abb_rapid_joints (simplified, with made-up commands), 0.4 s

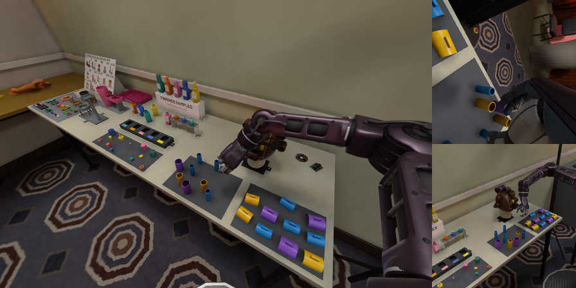R joints 98 40 -105 99 -58 55 68, 490 -44 924, 48 29 -83, -79 56 -26, 31, tips 13 17 104, 20 61 105, 5 61 106, -8 34 55, -18 33 50. Torso joints 609. Base. Head 0 42. Camera 135 -3 1337, 74 0 -67, -1 -100 0
MoveAbsJ [98.3,39.9,-105.0,98.7,-57.8,55.0,67.9], v10, fine, tool0;
g_MoveTo 31.4;
Set_thumb [12.9,17.2,104.4];
Set_index [20.1,61.2,105.0];
Set_middle [5.4,61.2,105.5];
Set_ring [-8.1,33.7,55.1];
Set_little [-17.5,33.1,49.7];
Set_torso [609.0];
Set_base [0.0,0.0,0.0];
Set_head [-0.5,42.0];

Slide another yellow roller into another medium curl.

MoveAbsJ [97.1,29.7,-107.4,89.5,-52.5,56.8,82.9], v150, fine, tool0;
Set_thumb [13.0,17.1,104.5];
Set_index [20.1,61.3,105.0];
Set_middle [5.4,61.4,105.6];
Set_ring [-8.2,34.1,55.4];
Set_little [-17.3,33.1,49.8];
Set_base [-0.1,0.0,0.0];
